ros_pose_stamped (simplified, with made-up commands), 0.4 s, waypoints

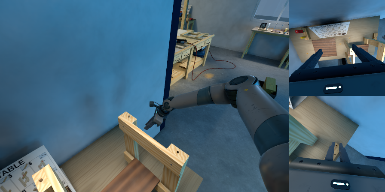R 714 -232 200, 27 42 -87, 84 -55 -1, 19. L 470 399 724, 0 0 -100, 51 -86 0, 128. Base. Head -18 37. Camera 139 -26 923, 75 -24 -61, -31 -95 0
right_pose: {position: {x: 0.7138, y: -0.2319, z: 0.2001}, orientation: {x: -0.851, y: -0.458, z: -0.226, w: 0.126}}
right_gripper: {position: 0.0190}
left_pose: {position: {x: 0.4701, y: 0.3995, z: 0.7240}, orientation: {x: -0.965, y: -0.262, z: 0.000, w: 0.001}}
left_gripper: {position: 0.1280}
base: {forward: 0.0000, left: 0.0000, turn_left: 0.000}
head: {pan: -0.312, tilt: 0.654}

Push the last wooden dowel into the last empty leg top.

right_pose: {position: {x: 0.7365, y: -0.2486, z: 0.0922}, orientation: {x: -0.869, y: -0.421, z: -0.234, w: 0.112}}
left_pose: {position: {x: 0.4702, y: 0.3996, z: 0.7237}, orientation: {x: -0.965, y: -0.262, z: 0.000, w: 0.001}}
base: {forward: 0.0000, left: 0.0001, turn_left: 0.000}
head: {pan: -0.310, tilt: 0.655}
